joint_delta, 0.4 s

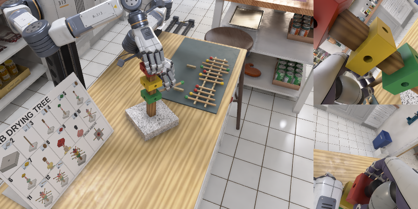R joints 98 14 -76 72 57 -95 67, 677 -45 291, 1 0 -100, 97 -24 1, 53, tips 14 13 124, 21 81 125, 4 81 125, -13 82 122, -27 89 109. L joints 82 16 -86 88 22 -81 69, 693 22 157, 39 20 -90, -92 6 -38, 3, tips 15 -37 125, 27 -53 125, 7 -56 124, -10 -43 56, -22 -42 51. Torso joints 695. Base. Camera 1229 -622 882, -48 52 -70, 73 68 1

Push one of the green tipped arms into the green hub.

R498500499498499503499485t504535492i501480497m500490498r501496500l500500500 L502495498496500492497497t503494498i495505498m500502500r500500500l500500500
